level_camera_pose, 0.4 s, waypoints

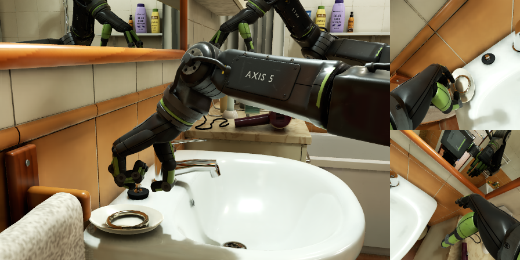R 106 13 1042, 0 100 0, -98 0 21, 96, tips 15 -12 123, 21 106 124, 4 106 125, -13 107 122, -28 104 102. L -81 219 545, 0 100 0, 98 0 -20, 13, tips 17 -27 107, 17 -68 109, 6 -43 75, -10 -40 66, -22 -39 59. Camera 282, 0 21 98, 100 -1 0
R527503511500600500402500521096t500500500i500500500m500500500r500500500l500500500 L480555386500600500598500480013t500500500i500500500m500500500r500500500l500500500

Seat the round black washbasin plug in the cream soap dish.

L480555386500600499598500479095t501538517i506463515m500444551l501500499
